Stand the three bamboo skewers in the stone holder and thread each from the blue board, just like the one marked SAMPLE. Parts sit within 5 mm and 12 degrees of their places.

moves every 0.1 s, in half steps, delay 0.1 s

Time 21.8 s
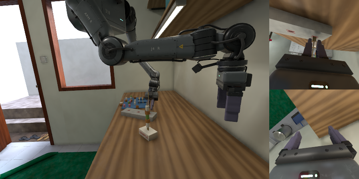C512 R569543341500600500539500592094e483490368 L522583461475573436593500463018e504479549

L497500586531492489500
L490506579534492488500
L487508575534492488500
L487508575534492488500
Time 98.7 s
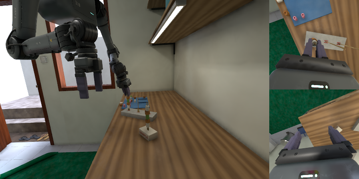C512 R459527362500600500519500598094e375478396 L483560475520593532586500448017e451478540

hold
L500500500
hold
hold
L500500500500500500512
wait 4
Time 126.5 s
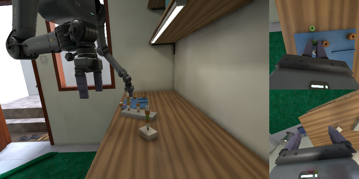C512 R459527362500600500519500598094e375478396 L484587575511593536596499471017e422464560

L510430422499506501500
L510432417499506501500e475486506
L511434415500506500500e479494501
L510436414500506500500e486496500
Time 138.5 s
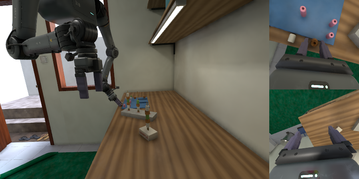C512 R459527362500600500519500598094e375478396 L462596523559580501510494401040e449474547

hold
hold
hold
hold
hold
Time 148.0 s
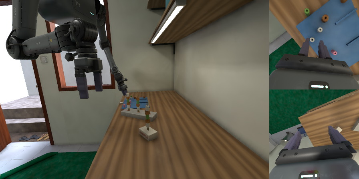C512 R459527362500600500519500598094e375478396 L472584564527593526569500428033e427451573

hold
hold
hold
hold
L501514499
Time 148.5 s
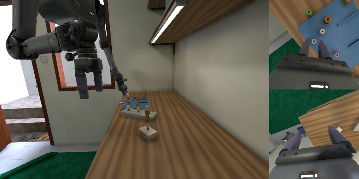C512 R459527362500600500519500598094e375478396 L471585565527593526569500428033e427451573

L501528499
L500534497501500499500
L499532499
L500528500
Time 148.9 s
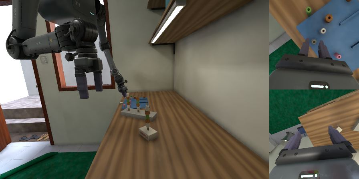C512 R459527362500600500519500598094e375478396 L472591565527593526569500428033e426457568

L500522500
L500512500
hold
hold
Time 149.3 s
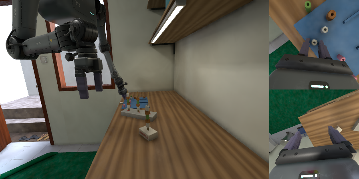C512 R459527362500600500519500598094e375478396 L472595565527593526569500428033e427460565

L500500500500500500483
hold
hold
hold
hold
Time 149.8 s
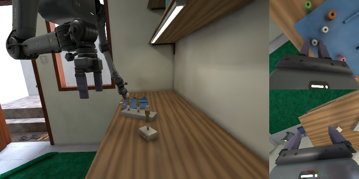C512 R459527362500600500519500598094e375478396 L472595565527593526569500428019e427460566

hold
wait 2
L501476496
L504450487
L508432469
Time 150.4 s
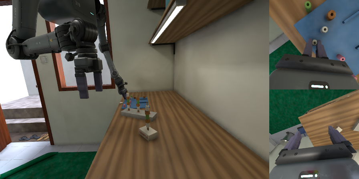C512 R459527362500600500519500598094e375478396 L472591564527593526569500428018e426456569

L513426442
L517426426
L520428421
L520428418
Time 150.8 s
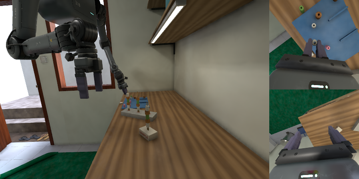C512 R459527362500600500519500598094e375478396 L475575551527593526569500428018e428448575

L520428418
L521430419
L521430419
L520430418
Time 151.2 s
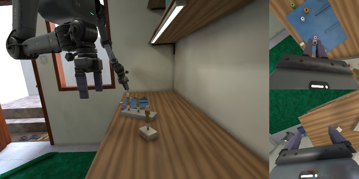C512 R459527362500600500519500598094e375478396 L479559533527593526569500428018e430447575

L520430415
L521436414
L522448409
L525468401
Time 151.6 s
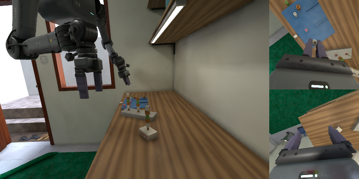C512 R459527362500600500519500598094e375478396 L483544514527593526569500428018e436453572

L527486394
L525496392
L524498394499500501500
L524500394
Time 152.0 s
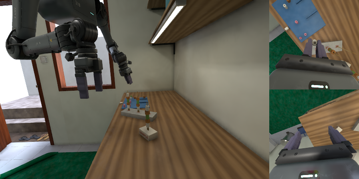C512 R459527362500600500519500598094e375478396 L489541491527592526569500428018e449467557

L524502394
L525506398
L521512408
L515518433
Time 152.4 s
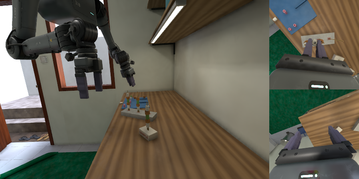C512 R459527362500600500519500598094e375478396 L495542468527593526569500428018e456478538

L510518459
L504512482
hold
hold
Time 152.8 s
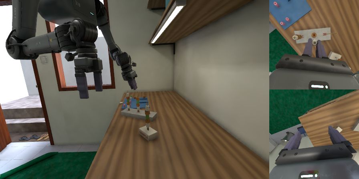C512 R459527362500600500519500598094e375478396 L496545460527593526569500428018e458479532

hold
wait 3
L506500506
L513500513
L516502516
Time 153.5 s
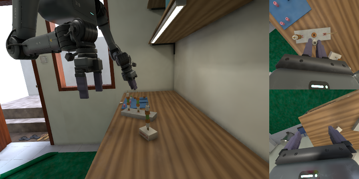C512 R459527362500600500519500598094e375478396 L497545461527593526569500428018e457479533

L516506516
L514506514
L510506510
L503512506
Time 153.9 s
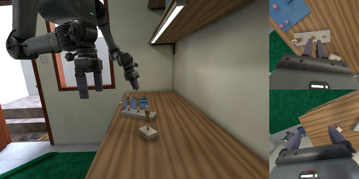C512 R459527362500600500519500598094e375478396 L500546464527593526569500428018e456479534

L501516501
L500520500
L500528500
L499540499
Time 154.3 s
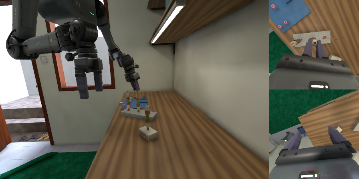C512 R459527362500600500519500598094e375478396 L501550465527593526569500428018e456479533

L500544497
L501536499
L500524500
L500514500
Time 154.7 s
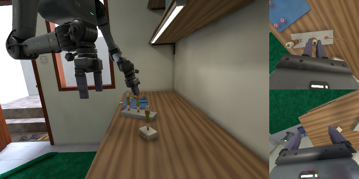C512 R459527362500600500519500598094e375478396 L501558464527593526569500428018e457480531

L500508500
hold
hold
L500500500
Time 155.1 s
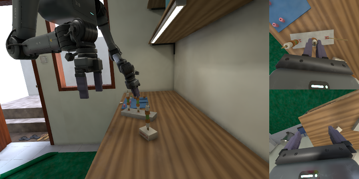C512 R459527362500600500519500598094e375478396 L501560464527593526569500428018e457480531

hold
hold
L500500500500500500511
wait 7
L493480493500500500504
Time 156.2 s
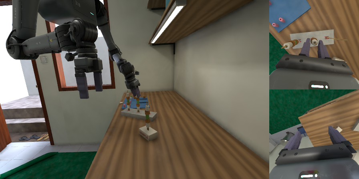C512 R459527362500600500519500598094e375478396 L501560464527593526569500428029e457480531

L484458490
L477444511
L472444542
L476466575
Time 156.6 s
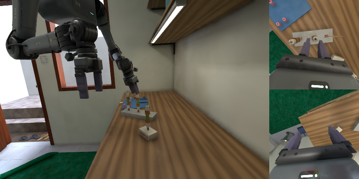C512 R459527362500600500519500598094e375478396 L497550465527593526569500428033e455478538

L483492596
L488508603
L488518603
L488528600
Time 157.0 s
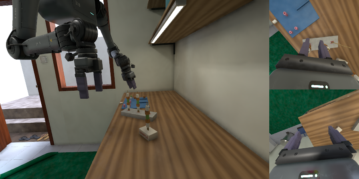C512 R459527362500600500519500598094e375478396 L493549486527593526569500428033e446469555

L488536598e456464550
L489542596e456468541
L489544596e462468535
L490544595e469466531
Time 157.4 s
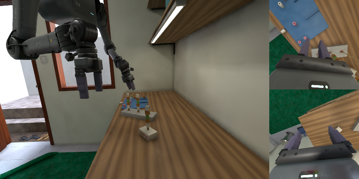C512 R459527362500600500519500598094e375478396 L490557508527593526569500428033e437462564

L490542595e477468528
L489542596e485470527
L489542596e492472523
L488544595e496476518
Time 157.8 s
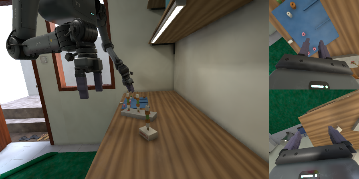C512 R459527362500600500519500598094e375478396 L488567530527593526569500428033e433455570

L488544595
L488542595
L490540595
L490540589
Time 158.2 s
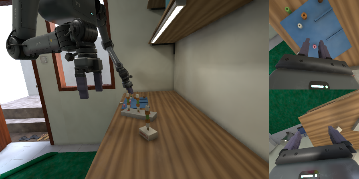C512 R459527362500600500519500598094e375478396 L486577551527593526569500428033e433452573

L490538581
L492528559
L494518540
L497508520
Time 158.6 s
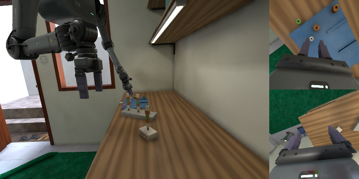C512 R459527362500600500519500598094e375478396 L484584567527593526569500428033e433452572

hold
hold
hold
hold
L501516499
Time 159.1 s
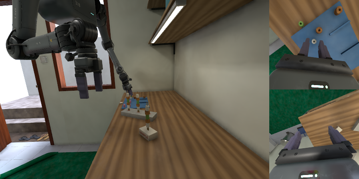C512 R459527362500600500519500598094e375478396 L484585568527593526569500428033e433452572

L501530499
L500534497
L500532500501500499500
L500528500
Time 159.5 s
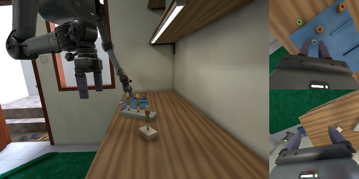C512 R459527362500600500519500598094e375478396 L484591568527593526569500428033e433458567

L499522499
hold
L500502500
L500500500500500500483
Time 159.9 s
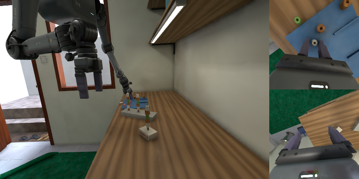C512 R459527362500600500519500598094e375478396 L484594568527593526569500428033e434461565

hold
hold
hold
hold
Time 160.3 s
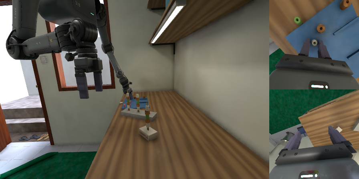C512 R459527362500600500519500598094e375478396 L484594568527593526569500428019e434461565

hold
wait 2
L500480497
L501456487
L504444465
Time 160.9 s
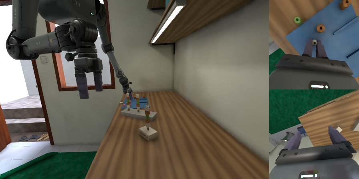C512 R459527362500600500519500598094e375478396 L484591567527593526569500428018e433457569

L504444436
L504450417
L507454411
L508454409
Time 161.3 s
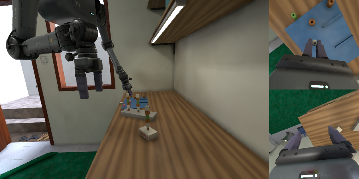C512 R459527362500600500519500598094e375478396 L485579552527593526569500428018e433453572

L507456408
L505456407
L508456407
L507456408
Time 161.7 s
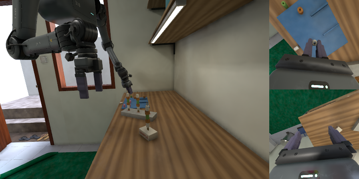C512 R459527362500600500519500598094e375478396 L486569532528592526569500428018e433456570

L507456408
L505456409
L507456411
L507456408
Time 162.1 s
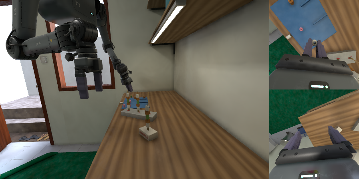C512 R459527362500600500519500598094e375478396 L487559511527592526569500428018e438461565

L507456408
L507456408
L507456408
L510456408
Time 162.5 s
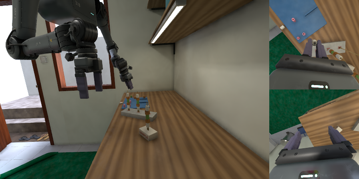C512 R459527362500600500519500598094e375478396 L489549491528592526569500428018e451468556

L515462408
L531478412
L549492416
L563502422
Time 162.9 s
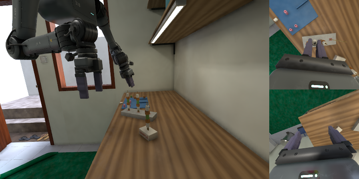C512 R459527362500600500519500598094e375478396 L494542471528592526569500428018e458476540

L569508428
L566510433
L559510438
L544508453
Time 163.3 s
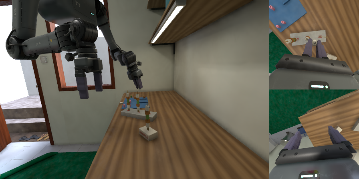C512 R459527362500600500519500598094e375478396 L509544455527592527569500428018e462481522

L530504470
L516502487
hold
hold
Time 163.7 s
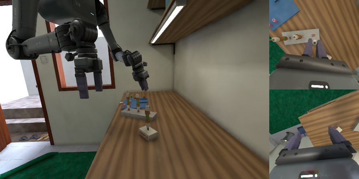C512 R459527362500600500519500598094e375478396 L515545449527592526569500428018e464482517

hold
hold
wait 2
L506500506
L513500513
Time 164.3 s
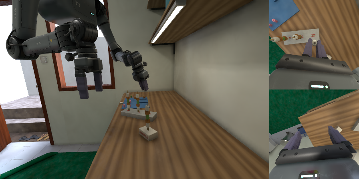C512 R459527362500600500519500598094e375478396 L515545450528592526569500428018e464482517

L517502517
L518504516499500501500
L514506511
L510508507
